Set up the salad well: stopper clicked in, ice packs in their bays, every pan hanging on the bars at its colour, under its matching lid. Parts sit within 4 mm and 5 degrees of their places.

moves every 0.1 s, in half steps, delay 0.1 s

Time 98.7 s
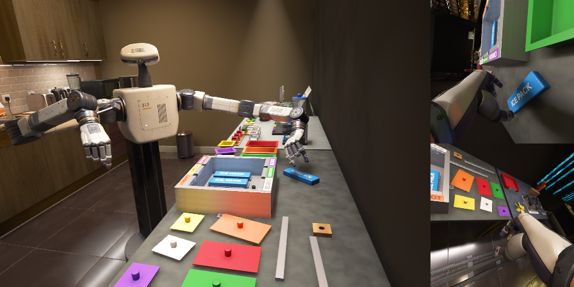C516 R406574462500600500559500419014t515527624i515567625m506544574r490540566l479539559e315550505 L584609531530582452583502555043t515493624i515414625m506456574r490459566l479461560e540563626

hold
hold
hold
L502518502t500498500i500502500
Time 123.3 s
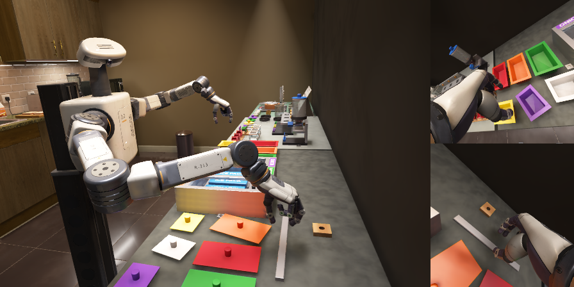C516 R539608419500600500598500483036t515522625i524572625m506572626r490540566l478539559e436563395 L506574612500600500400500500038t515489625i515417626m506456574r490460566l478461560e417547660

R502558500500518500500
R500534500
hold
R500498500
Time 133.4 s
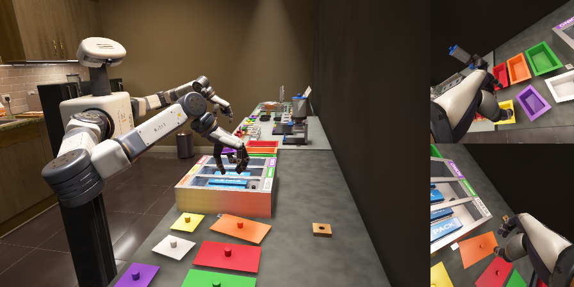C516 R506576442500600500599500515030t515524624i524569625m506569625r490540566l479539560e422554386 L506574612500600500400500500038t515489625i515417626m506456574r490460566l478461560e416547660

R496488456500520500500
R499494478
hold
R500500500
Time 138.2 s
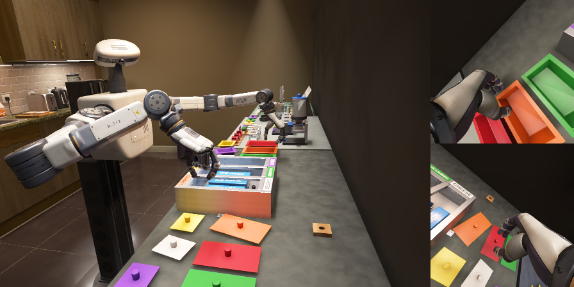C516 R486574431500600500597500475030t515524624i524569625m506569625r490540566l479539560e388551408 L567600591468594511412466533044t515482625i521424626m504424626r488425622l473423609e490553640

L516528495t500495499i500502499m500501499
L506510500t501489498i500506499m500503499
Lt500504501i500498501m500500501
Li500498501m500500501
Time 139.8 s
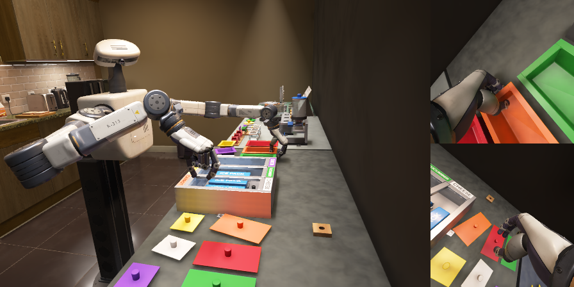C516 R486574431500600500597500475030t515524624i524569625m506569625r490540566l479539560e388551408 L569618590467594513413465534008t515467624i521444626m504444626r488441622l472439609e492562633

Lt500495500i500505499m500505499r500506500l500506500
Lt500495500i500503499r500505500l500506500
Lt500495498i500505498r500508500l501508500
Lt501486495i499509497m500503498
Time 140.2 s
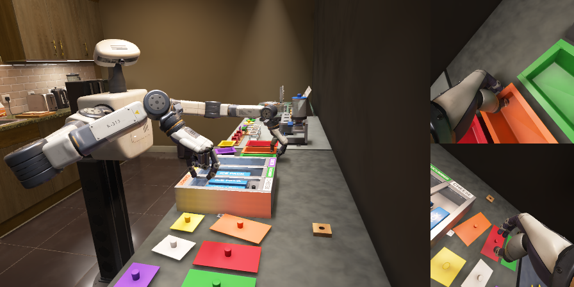C516 R486574431500600500597500475030t515524624i524569625m506569625r490540566l479539560e388551408 L569618590467594513413465534001t515464625i521447626m504448625r488448622l472446609e492562633

Lt502479491i499514495m500505497
Lt502478491i498514494m500506497r500504498
Lt502478491i498515494r501504498
hold
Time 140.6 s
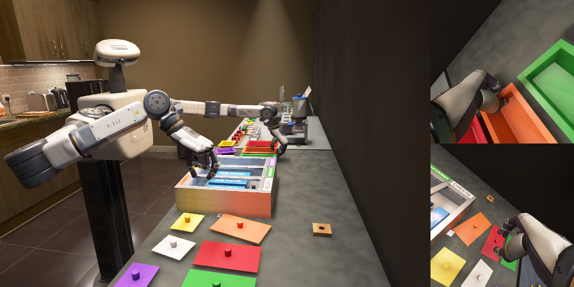C516 R486574431500600500597500475030t515524624i524569625m506569625r490540566l479539560e388551408 L569618590467594513413465534000t515462624i520448626m504450625r487452622l473451609e492562633

hold
hold
L500474500
L498444500e506470504
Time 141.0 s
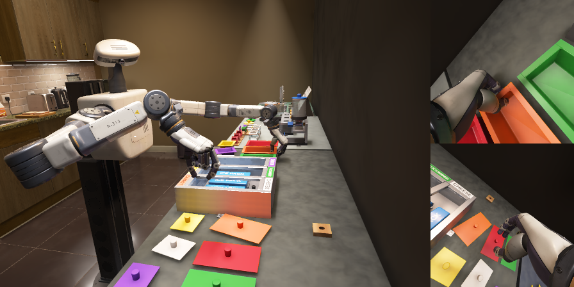C516 R486574431500600500597500475030t515524624i524569625m506569625r490540566l479539560e388551408 L569618590467594513413465534000t515462624i519448626m504450625r488453622l473451609e492562633

L498416494e506456504
L491408486
L484414473500500502500
L480428461
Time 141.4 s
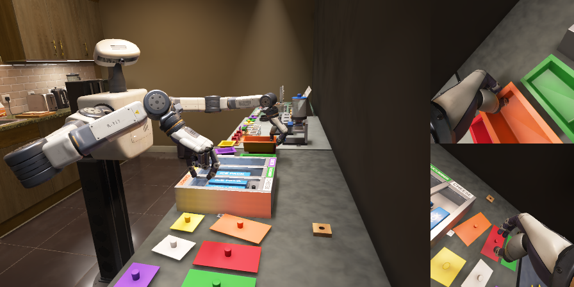C516 R486574431500600500597500475030t515524624i524569625m506569625r490540566l479539560e388551408 L568601588468594513413465534000t515462624i519448626m504450624r488453622l473451609e493555634

L473444443
L464458432
L455474416500502502500
L453486408
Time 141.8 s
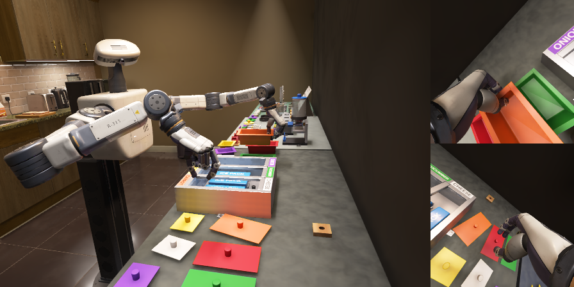C516 R486574431500600500597500475030t515524624i524569625m506569625r490540566l479539560e388551408 L561590576467594513413465534000t515462624i519448626m504450624r488453622l473451609e494550631

L449494401r500501499e510496465
L449496401e512492459
L447494401500500502500
L446494399
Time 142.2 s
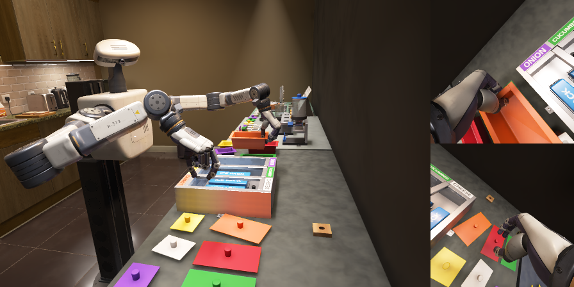C516 R486574431500600500597500475030t515524624i524569625m506569625r490540566l479539560e388551408 L551589555467593513413464535000t515462624i519448626m504450625r488453621l473451609e497549624

L446496397498502502500
L446496397
L446494399
L448494399e504490428
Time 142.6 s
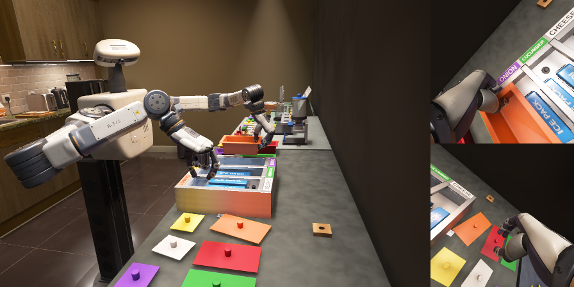C516 R486574431500600500597500475030t515524624i524569625m506569625r490540566l479539560e388551408 L541588536466593513414464536000t515462624i519448626m504450625r488453621l473451609e499550612

L449494401500500502500e502486422
L446496399e496490422
L446496399
L448494399
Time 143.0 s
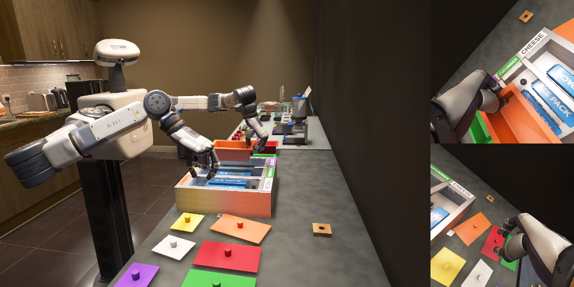C516 R486574431500600500597500475030t515524624i524569625m506569625r490540566l479539560e388551408 L530587515466593513414463536000t515462624i519448626m504450625r488453621l473451609e500548595

L447496401
L446496399498502500500t501478491m501504499r500501500e477488413
Re502502500 L446496399e471468413
L449498403e465454416
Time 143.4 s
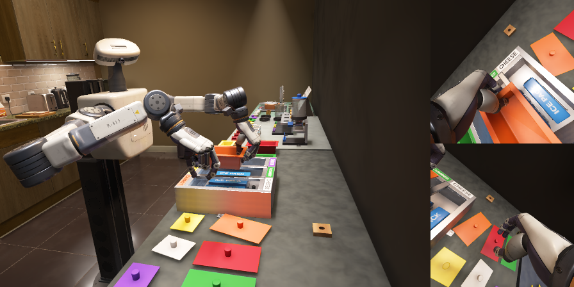C516 R486574431500600500597500475030t515524624i524569625m506569625r490540566l479539560e388550408 L518586490465593513415463537000t515462624i519448626m504450625r487452622l473451609e496546576

L460514424e468472434
L473530445498500502500
L486526473
hold
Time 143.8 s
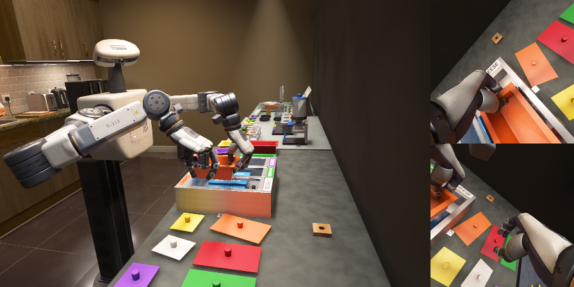C516 R485574431500600500597500475030t515524624i524569625m506569625r490540566l479539560e388551408 L510590475465593512415463537000t515462624i519448626m504450625r487453622l473451609e490541562

hold
hold
hold
L500526500500500498500
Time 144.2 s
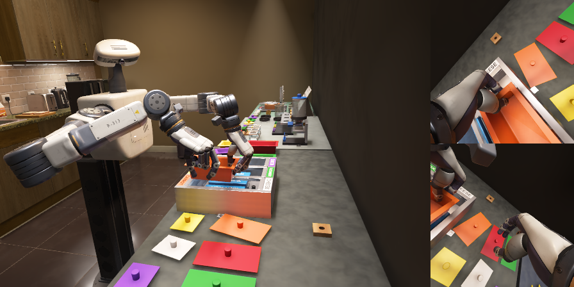C516 R486573431500600500597500475030t515524624i524569625m506569625r490540566l479539560e388551408 L510590475465593512415463537000t515462624i519448626m504450625r487453622l473451609e490542561

L500550502498500496500
L498560502498500496500
L498556502500500496500
L496548502
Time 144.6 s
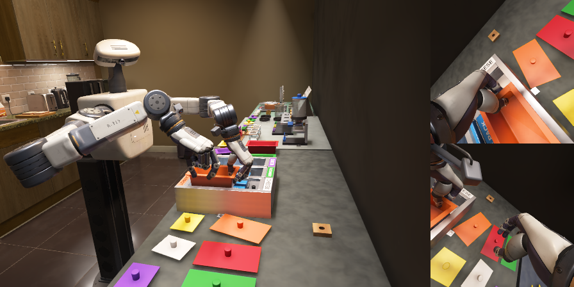C516 R486574431500600500597500475030t515524624i524569625m506569625r490540566l479539560e388551408 L510600475467594511414466538000t515462624i519448626m504450625r487453622l473451609e490547562

L494538502500500498500
L494526502
L494518502
L498508500
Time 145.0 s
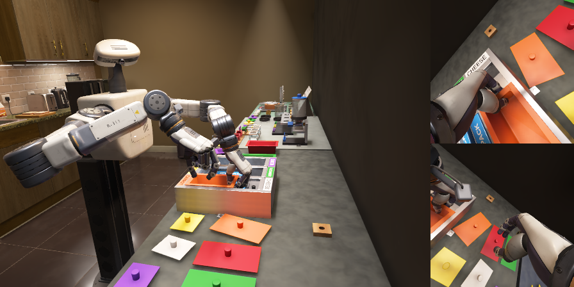C516 R486574431500600500597500475030t515524624i524569625m506569625r490540566l479539560e388551408 L509608476469594511413467538000t515462624i519448626m504450625r487452622l473451609e491551563

hold
hold
L500502500500500500500t500489496i500508497m500502499r500501500
L500500500t500501500i500501500m500501500r500500501
Lt500502500i500498500m500498500r500498500l500498500
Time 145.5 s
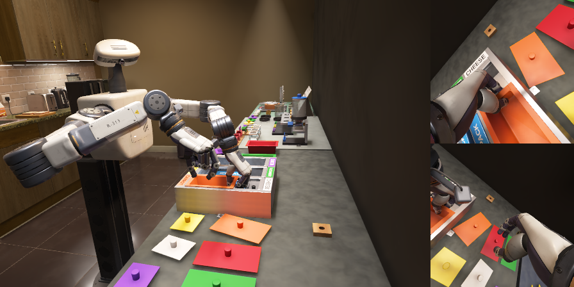C516 R486574431500600500597500475030t515524624i524569625m506569625r490540566l479539560e388551408 L509608476469595511413467538000t515463624i519448626m504450625r487453622l473451609e491552563

Lt500503500i499494501m500495500r500497499l500495500
Lt500509500i499487500m500486500r500484500l500488500
Lt500519499i500478499m500482500r499476500l499479501
Lt500514500i501483499m500487500r500480500l499483500
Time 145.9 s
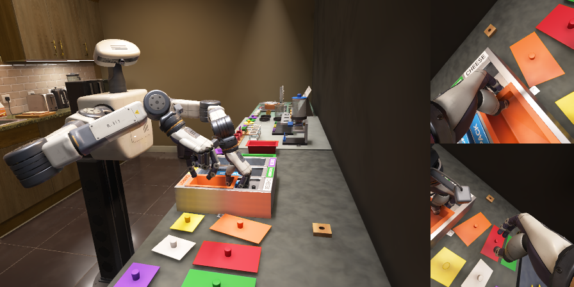C516 R486574431500600500597500475030t515524624i524569625m506569625r490540566l479539560e388551408 L509608476469594511413467538015t514470624i518440626m504441625r487443622l473443609e491552563

L500498500t500507500i502490499m500489500r501489499l500490500
L502496500i502498500r501495500l501493499
L504490500
L504474500e500482500
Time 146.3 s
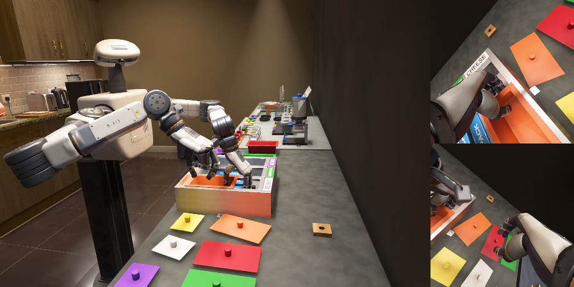C516 R486574431500600500597500475030t515524624i524569625m506569625r490540566l479539560e388551408 L509608476469594511413467538039t515480624i521426625m504427625r488427622l473427610e491552563

Re500502500 L502456504500502498500l500498500e504470506
L501440520500506496500e513464525
L498438542498510496500e525470549
Re502502500 L498442568496514494500e534472580
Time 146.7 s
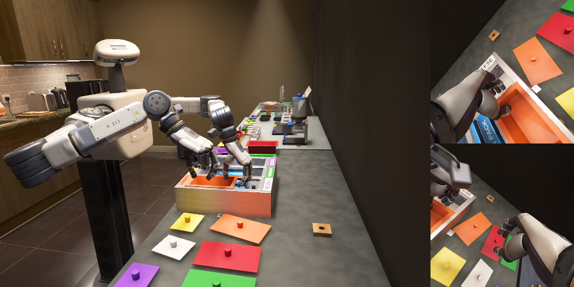C516 R486574431500600500597500475030t515524624i524569625m506569625r490540566l479539560e388551408 L509598478471595511414469540039t515480624i521426626m504427625r488426622l473424609e492547565

L495460590498518492500e534476600
L493466599498520492500
L493468593496518494500
L494476574496516496500
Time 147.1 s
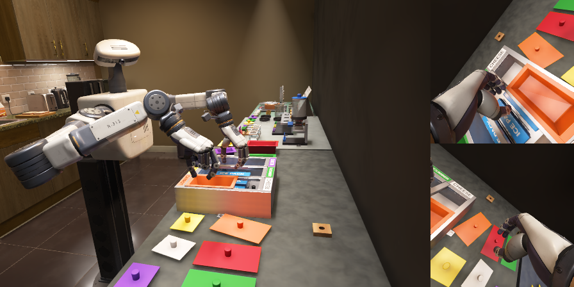C516 R486574431500600500597500475030t515524624i524569625m506569625r490540566l479539560e388552408 L508589497478597512418475552039t515480624i521426626m504427625r488426622l473424609e498541584

L497484550498512496500
L499492522
hold
hold
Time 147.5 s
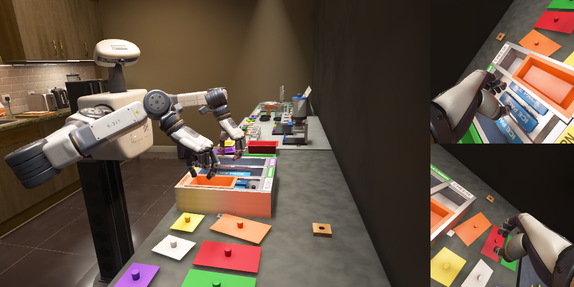C516 R486573431500600500597500475030t515524624i524569625m506569625r490540566l479539560e388551408 L508586506481598511421478558039t515480624i521426626m504427625r488426622l473424609e500541598

hold
hold
Lt501501500i500498500m500502499
Lt500509502i498489502m500514491r500508496l500503500
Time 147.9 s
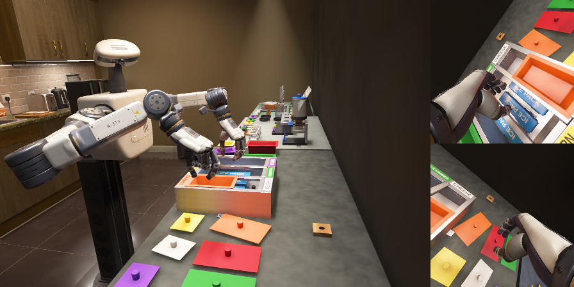C516 R486574431500600500597500475030t515524624i524569625m506569625r490540566l479539560e388551408 L508586505481598512421478557039t515480624i521426626m504427625r488426622l473424609e500541597

Lt500521501i496478501m501527473r501527481l503519494
Lt500527499i495476499m502527462r502534460l506533478
Lt500523497i496480496m502513464r502523454l506533457
Lm501502478r501507465l504517459
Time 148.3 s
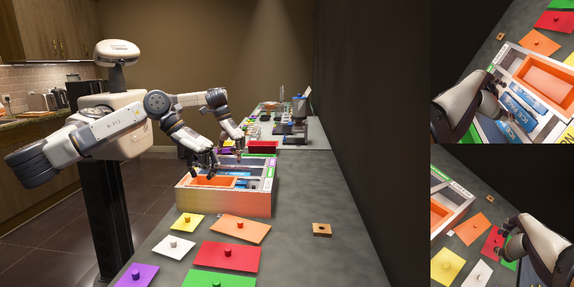C516 R486574431500600500597500475030t515524624i524569625m506569625r490540566l479539560e388551408 L508586505481597512421478557060t515504625i517402626m505456592r489458592l477452596e500541597

Lm500500489r501500486l501503477
Lm500501494l500500493
Lr500500498l500500498
Lt501499501i500502501r500499497l500500496
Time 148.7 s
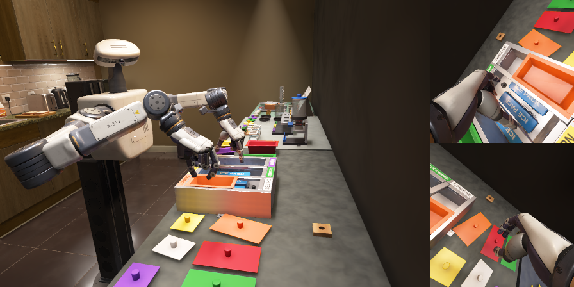C516 R486574431500600500597500475030t515524624i524569625m506569625r490540566l479539560e388551408 L508586505481597512421478557072t515512623i515395624m506456576r490460569l479461563e500541597

L499502514500502500500t501488502i500518502l500499497
L496506538498506498500r500500499
L496512568496512494500t500487501
L495516594496518492500i500509500e494514608
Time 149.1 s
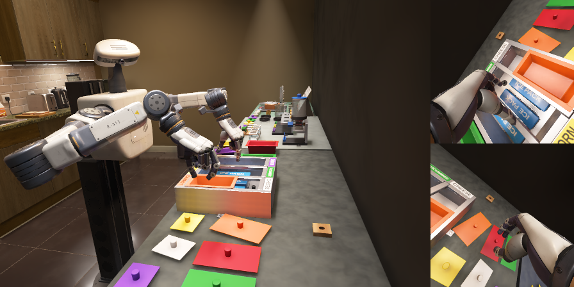C516 R486574430500600500597500475030t515524624i524569625m506569625r490540566l479539560e388551408 L507587510483598511423479560054t516503625i515412626m506456574r490460566l479461560e500541601

Re500496500 L492520611494522492500i500511500e483514629
L492520615494522492500t500497498i500510500
L492522615494522494500t500492499i500504499
L494518612494522494500t500490500i500502500
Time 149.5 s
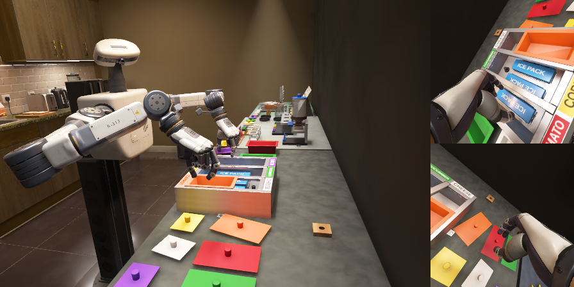C516 R486574431500600500597500475030t515524624i524569625m506569625r490540566l479539560e388551408 L506591533490599509432487572041t515495625i515423626m506456574r490460566l479461560e496545627

L492520615494522494500t500489500i500501500
L492520615492522494500t500498500i500506500r500500499
L492522613492522494500t500492499i501513498m500500498r500500497l500500498
L494524608492522494500t500498500i500503500m500500501r499500500l500500499
